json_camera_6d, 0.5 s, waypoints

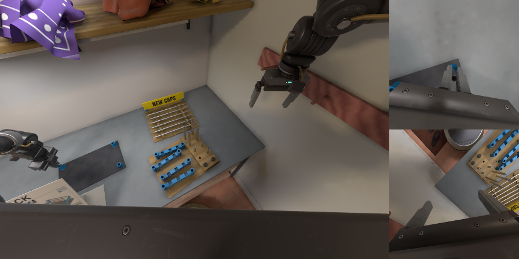R 265 -93 472, 0 57 82, -100 -2 1, 110. L -780 198 739, -26 55 79, -2 -82 57, 11. Base. Head 1 54. Camera 775, 0 -57 -82
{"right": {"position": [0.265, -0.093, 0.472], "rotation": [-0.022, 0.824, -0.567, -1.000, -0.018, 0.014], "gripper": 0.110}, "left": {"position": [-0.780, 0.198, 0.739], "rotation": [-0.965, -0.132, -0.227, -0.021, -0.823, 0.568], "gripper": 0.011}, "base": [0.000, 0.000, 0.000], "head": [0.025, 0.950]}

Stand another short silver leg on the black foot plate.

{"right": {"position": [0.265, -0.093, 0.472], "rotation": [-0.023, 0.824, -0.566, -1.000, -0.018, 0.014], "gripper": 0.110}, "left": {"position": [-0.778, 0.199, 0.741], "rotation": [-0.965, -0.131, -0.226, -0.021, -0.822, 0.569], "gripper": 0.034}, "base": [0.000, 0.000, 0.000], "head": [0.025, 0.950]}
